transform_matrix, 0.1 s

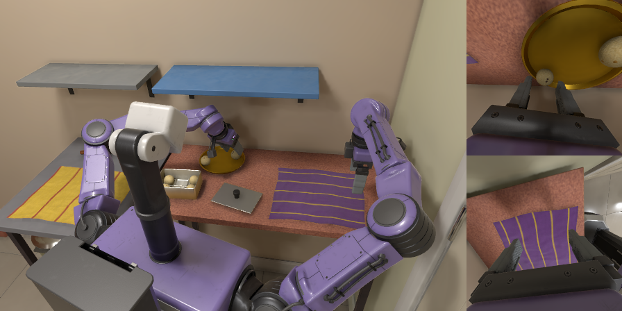R 537 -314 909, 0 0 -100, -97 -24 0, 94. L 600 130 852, 50 -11 -86, 11 99 -7, 49. Base. Camera -252 -359 1536, 70 40 -59, 46 -89 -6
right matrix: 0.243 -0.970 -0.004 0.537 -0.970 -0.243 -0.002 -0.314 0.001 0.004 -1.000 0.909; gripper: 0.094
left matrix: -0.860 0.107 0.498 0.600 0.059 0.992 -0.112 0.130 -0.506 -0.067 -0.860 0.852; gripper: 0.049
base: 0.000 0.000 0.000

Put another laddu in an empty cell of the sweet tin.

left matrix: -0.860 0.108 0.500 0.603 0.059 0.992 -0.113 0.129 -0.508 -0.068 -0.859 0.837
